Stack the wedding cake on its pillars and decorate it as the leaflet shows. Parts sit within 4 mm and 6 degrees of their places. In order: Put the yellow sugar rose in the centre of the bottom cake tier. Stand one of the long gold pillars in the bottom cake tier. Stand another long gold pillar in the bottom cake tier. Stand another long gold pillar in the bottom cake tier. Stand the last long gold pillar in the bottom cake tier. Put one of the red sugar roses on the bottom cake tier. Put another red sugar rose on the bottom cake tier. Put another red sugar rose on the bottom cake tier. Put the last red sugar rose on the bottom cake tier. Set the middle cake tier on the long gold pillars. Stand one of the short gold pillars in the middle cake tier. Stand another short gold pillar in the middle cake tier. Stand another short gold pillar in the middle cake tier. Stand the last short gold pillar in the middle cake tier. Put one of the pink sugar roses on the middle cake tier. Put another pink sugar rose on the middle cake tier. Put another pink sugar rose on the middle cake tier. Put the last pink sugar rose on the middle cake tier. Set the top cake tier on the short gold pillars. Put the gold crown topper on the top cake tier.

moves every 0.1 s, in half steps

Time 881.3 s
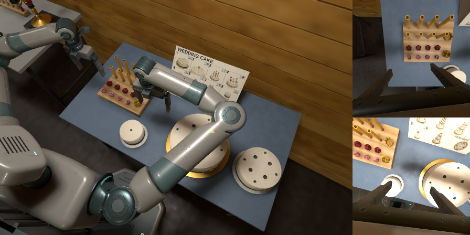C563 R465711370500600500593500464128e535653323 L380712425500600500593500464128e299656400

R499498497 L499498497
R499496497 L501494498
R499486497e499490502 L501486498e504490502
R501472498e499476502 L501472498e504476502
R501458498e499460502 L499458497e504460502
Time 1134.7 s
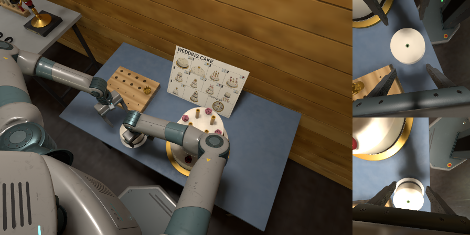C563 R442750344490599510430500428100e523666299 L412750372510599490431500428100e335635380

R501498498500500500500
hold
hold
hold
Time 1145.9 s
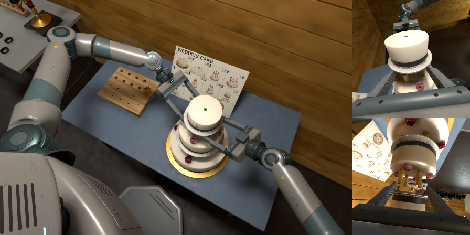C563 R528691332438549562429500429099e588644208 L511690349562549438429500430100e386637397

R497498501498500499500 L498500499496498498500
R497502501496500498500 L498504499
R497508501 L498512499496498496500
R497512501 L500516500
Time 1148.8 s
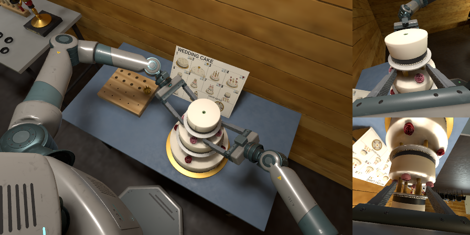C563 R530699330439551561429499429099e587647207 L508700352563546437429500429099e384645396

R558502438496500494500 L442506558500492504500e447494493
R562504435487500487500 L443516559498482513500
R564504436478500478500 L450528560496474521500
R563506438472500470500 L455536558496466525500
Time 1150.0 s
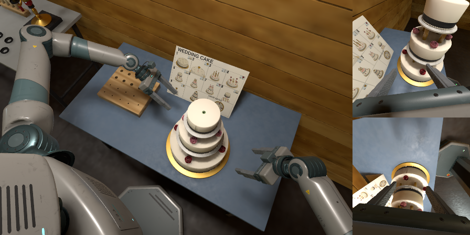C563 R561703300469590530430500429099e588625196 L486716380565568467477476406099e366632394

R567502433468498466500e500458513 L454538555498462530470
R567502433468500466500 L454538555498462530500e507468504
R567502435468500466500 L452538554498462530500e505482503
R563500438469500469500 L454538555496462529500e504494502
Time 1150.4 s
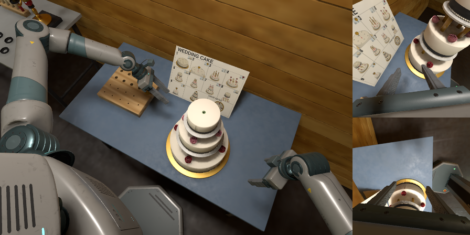C563 R572704289487598513430501428099e588619197 L479722389559578479502473404069e366626394

R555498445472500472500 L452538554496460529500e504500502
R537498463480500481500 L452538554496460529500e505506503
Re501496512 L452538554496462529500e506512501
L452538554496462529500e508518502
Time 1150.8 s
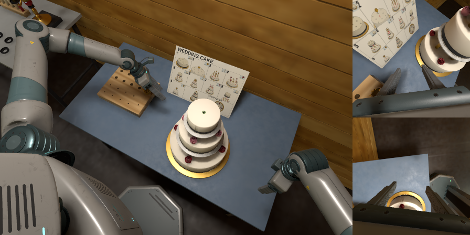C563 R579704282499600501430500428099e588616199 L471729399549587489528473408069e365627394

R500498496 L451538552496462529500e508520502
L450538551496462529500e518514505
L450536551497462528500
L451536552499462529500
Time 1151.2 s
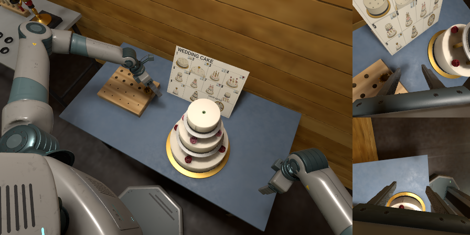C563 R580703282500600500431500428099e588616199 L463735407536593496551477417069e367629394

L450536551498462530500
L450536551498462530500
L450536551496460529500
L451536549496460529500
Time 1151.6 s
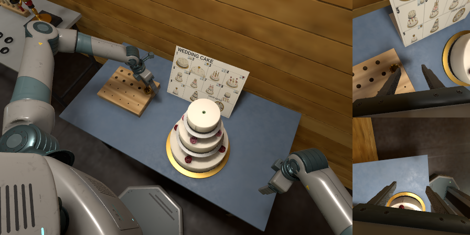C563 R580704282500600500431500428099e588616199 L455741416520598500570486430069e372630396

L449534548496462529500e539522506
L452532545497464528500
L457528541496468525500
L471518526498478517500
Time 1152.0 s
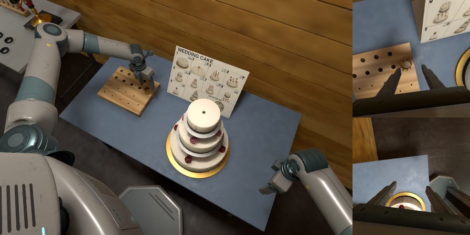C563 R579704282500600500431500428099e588616199 L447747424504600500585496447069e378633397

hold
hold
hold
hold
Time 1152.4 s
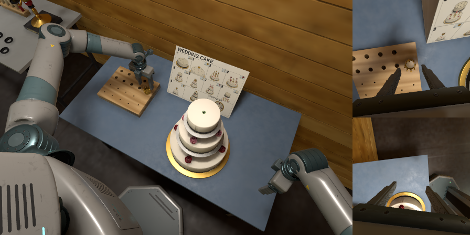C563 R579704282500600500431500428099e588616199 L445749426500600500587500451069e380634397

hold
hold
hold
R498500499 L500498500
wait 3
L496518500
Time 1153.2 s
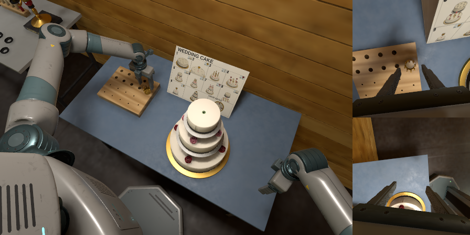C563 R579704282500600500431500428099e588616199 L446749426500600500587500451069e380634397

L493540501
L493562501
L496568500
L496562498
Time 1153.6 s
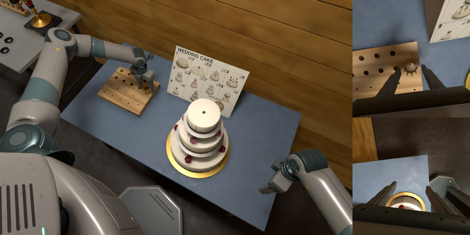C563 R579704282500600500431500428099e588616199 L445758426500600500587500451069e382639397

L499548497
L498530499
R497498496 L499516497e520508501
L498506499e517500502
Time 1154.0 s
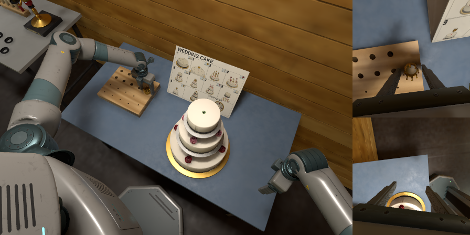C563 R579704282500600500431500428099e588616199 L445764426500600500587500451069e385643396

Le513500502
R499500497
L501498498500498500475
hold
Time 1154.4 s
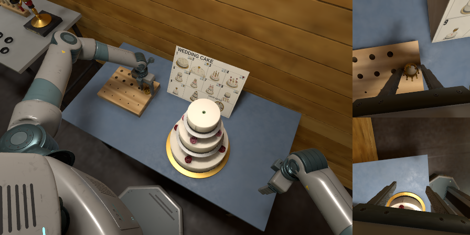C563 R579704282500600500431500428099e588616199 L445764426500600500588500452050e385642397

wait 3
L498498499500500500495
hold
hold
L499472497
L499442497
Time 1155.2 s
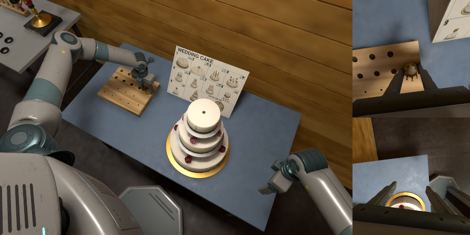C563 R579704282500600500431500428099e588616199 L445764426500600500588500452047e385642397

L502404496
L505380489
L516368477e477432502
L531370462
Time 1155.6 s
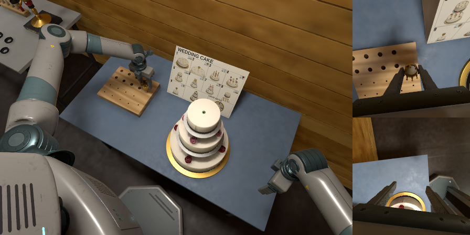C563 R579704282500600500431500428099e588616199 L446747425501600500588499452047e379633397

L547380443
L559394431
L566400423
L569402421e538454504
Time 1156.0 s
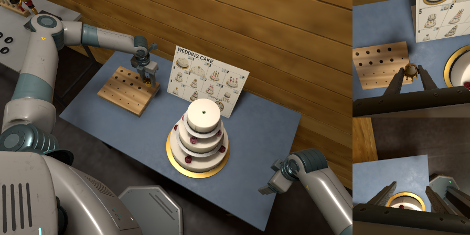C563 R579704282500600500430500428099e588616199 L455728416501600500588500452047e379624397

L570402419e546450503
L571402417e553450502
L569402416e558450500
L568404418
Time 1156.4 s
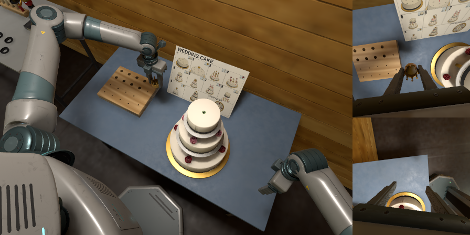C563 R579704282500600500431500428099e588616199 L466713403500600500588500452047e386615397

L568404418
L570404419
L570404419
L570404419e576442487
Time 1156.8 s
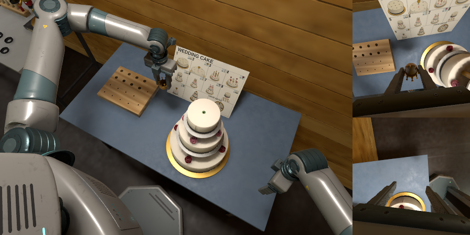C563 R579704282500600500431500428099e588616199 L478697389500600500588500452047e396607397

L570404419
L570402419
L570404419
L568404418
